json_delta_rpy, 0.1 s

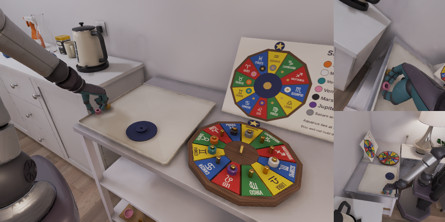R 387 290 30, 0 0 -100, 99 14 0, 25, tips 15 26 125, 24 67 125, 6 66 126, -10 40 66, -21 39 60. Base. Camera 133 -420 462, 56 62 -55, 73 -69 -3

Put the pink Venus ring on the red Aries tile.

{"arm": {"grip": 0.16, "thumb": {"thumb_x": 0.0, "thumb_y": 2.6, "thumb_z": 0.0}, "index": {"index_x": 0.0, "index_y": -1.9, "index_z": 0.0}, "middle": {"middle_x": 0.0, "middle_y": -2.3, "middle_z": 0.0}}}
